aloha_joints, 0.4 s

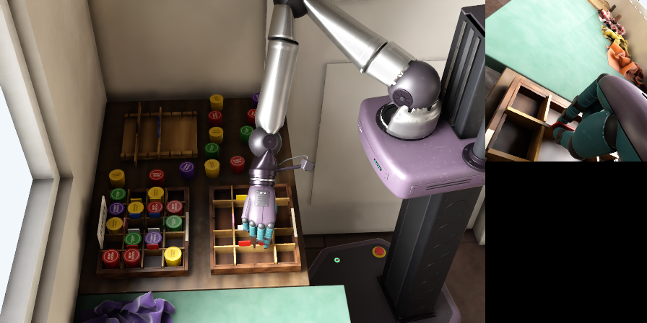R joints 50 73 53 118 -26 8 -72, 428 125 51, 5 17 -98, 30 94 17, 0, tips 16 38 124, 17 54 126, 7 45 63, -10 43 56, -22 42 50. Torso joints 764. Base. Camera 687 1018 1287, -15 -68 -72, -98 22 0
[0.879, 1.275, 0.925, 2.065, -0.450, 0.135, -1.256, 0.00, 0.016, 0.038, 0.124, 0.017, 0.054, 0.126, 0.007, 0.045, 0.063, -0.010, 0.043, 0.056, -0.022, 0.042, 0.050, 0.764, 0.000, 0.000, 0.000]

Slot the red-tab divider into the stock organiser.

[0.879, 1.276, 0.924, 2.065, -0.451, 0.134, -1.257, 0.08, 0.015, 0.032, 0.125, 0.015, 0.062, 0.126, 0.007, 0.045, 0.069, -0.010, 0.042, 0.061, -0.022, 0.041, 0.055, 0.764, 0.000, 0.000, 0.000]
